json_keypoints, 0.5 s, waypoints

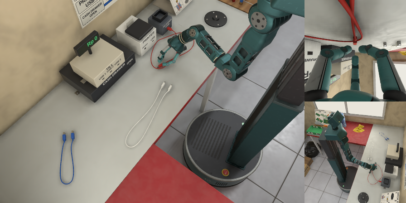R 485 -23 843, 38 70 -60, -61 68 40, 21, tips 0 -19 152, 16 9 152, -16 9 152. Base. Camera 104 759 1918, 25 -43 -87, -89 -46 -3
{"arm": {"points": [438.9, -107.3, 915.5, 497.4, -37.3, 835.0, 472.7, -9.6, 851.3], "thumb": [0.0, -18.6, 152.4], "index": [15.9, 9.2, 152.5], "middle": [-16.2, 9.4, 152.2]}, "base": [0.0, 0.0, 0.000]}

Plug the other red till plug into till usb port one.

{"arm": {"points": [438.9, -107.3, 893.5, 497.6, -37.5, 812.9, 472.5, -9.5, 829.3], "thumb": [0.0, -18.6, 152.5], "index": [16.3, 9.1, 152.6], "middle": [-17.0, 9.9, 152.6]}}
